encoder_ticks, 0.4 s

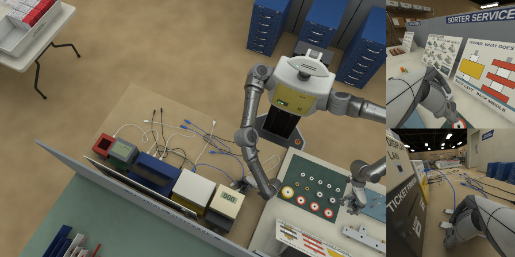R joints 89 6 -110 52 -102 101 18, 656 -67 4, 55 -33 -77, -51 -86 1, 3, tips 17 37 122, 19 65 124, 7 47 78, -11 44 70. L joints 116 104 -122 121 -127 54 -55, 559 459 223, 46 -27 -85, -50 -87 0, 12, tips 16 -31 122, 18 -71 123, 7 -47 80, -11 -43 71. Torso joints 684. Base. Camera 1136 -30 1838, -36 -24 -90, -46 89 -5
3056,2122,795,2640,890,3193,2258,3,17,37,122,19,65,124,7,47,78,-11,44,70,3365,3234,654,3428,607,2668,1422,12,16,-31,122,18,-71,123,7,-47,80,-11,-43,71,684,0,0,2048

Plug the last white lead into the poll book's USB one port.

3075,2138,798,2676,892,3197,2265,0,19,50,117,21,52,118,7,47,74,-11,43,66,3366,3235,655,3429,608,2668,1421,12,17,-31,122,18,-71,123,7,-47,80,-11,-43,71,684,0,0,2048
